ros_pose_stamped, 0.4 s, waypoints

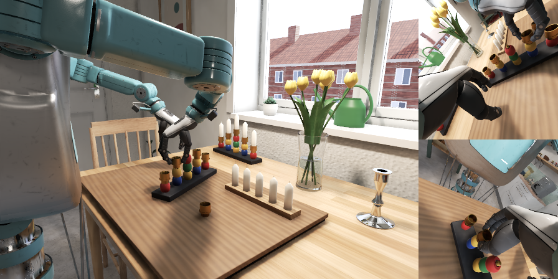R 432 -12 126, -1 0 -100, -84 55 0, 27, tips 15 26 124, 24 67 125, 6 68 125. L 519 160 124, 0 0 -100, -64 76 0, 52, tips 15 -13 124, 24 -80 126, 6 -80 125. Base. Camera 19 -706 374, 60 77 -23, 79 -62 0
right_pose: {position: {x: 0.4319, y: -0.0117, z: 0.1260}, orientation: {x: 0.477, y: -0.879, z: 0.001, w: 0.004}}
right_gripper: {position: 0.0266}
right_thumb: {thumb_x: 0.0150, thumb_y: 0.0259, thumb_z: 0.1243}
right_index: {index_x: 0.0237, index_y: 0.0669, index_z: 0.1253}
right_middle: {middle_x: 0.0062, middle_y: 0.0680, middle_z: 0.1249}
left_pose: {position: {x: 0.5194, y: 0.1601, z: 0.1243}, orientation: {x: 0.343, y: -0.939, z: 0.001, w: 0.001}}
left_gripper: {position: 0.0519}
left_thumb: {thumb_x: 0.0151, thumb_y: -0.0133, thumb_z: 0.1242}
left_index: {index_x: 0.0238, index_y: -0.0804, index_z: 0.1257}
left_middle: {middle_x: 0.0065, middle_y: -0.0799, middle_z: 0.1251}
base: {forward: 0.0000, left: 0.0000, turn_left: 0.000}

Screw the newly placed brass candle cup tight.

right_pose: {position: {x: 0.4322, y: -0.0115, z: 0.1254}, orientation: {x: 0.290, y: -0.957, z: 0.002, w: 0.002}}
right_gripper: {position: 0.0062}
right_thumb: {thumb_x: 0.0181, thumb_y: 0.0530, thumb_z: 0.1148}
right_index: {index_x: 0.0218, index_y: 0.0538, index_z: 0.1213}
right_middle: {middle_x: 0.0062, middle_y: 0.0559, middle_z: 0.1203}
left_pose: {position: {x: 0.5199, y: 0.1603, z: 0.1244}, orientation: {x: 0.343, y: -0.939, z: 0.001, w: 0.001}}
left_thumb: {thumb_x: 0.0148, thumb_y: -0.0122, thumb_z: 0.1243}
left_index: {index_x: 0.0238, index_y: -0.0810, index_z: 0.1251}
left_middle: {middle_x: 0.0065, middle_y: -0.0801, middle_z: 0.1252}
base: {forward: -0.0004, left: 0.0002, turn_left: 0.000}
